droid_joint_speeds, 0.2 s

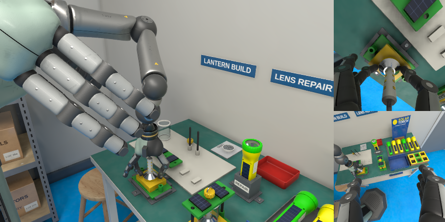R joints 115 78 -77 141 -70 11 -142, 457 -205 484, 53 43 -73, 60 -80 -3, 126, tips 0 -75 145, 23 74 147, 0 74 147, -23 74 147. L joints 81 41 -116 112 -62 -17 -26, 404 197 55, -2 0 -100, 100 -8 -2, 50, tips 0 34 144, 23 -78 145, 0 -33 146, -23 -82 144. Torso joints 839. Base. Camera 569 -463 587, -14 90 -41, 99 14 -2

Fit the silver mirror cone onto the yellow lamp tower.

[0.00, 0.00, 0.00, 0.00, 0.00, 0.00, 0.00, 0.00, 0.000, 0.000, 0.000, 0.000, 0.000, 0.000, 0.000, 0.000, 0.000, 0.000, 0.000, 0.000, 0.00, 0.00, 0.00, 0.00, 0.00, 0.00, 0.00, 0.50, 0.000, 0.019, -0.001, 0.000, -0.055, -0.035, 0.000, -0.007, 0.000, 0.000, -0.046, -0.030, 0.000, 0.000, 0.000, 0.00]
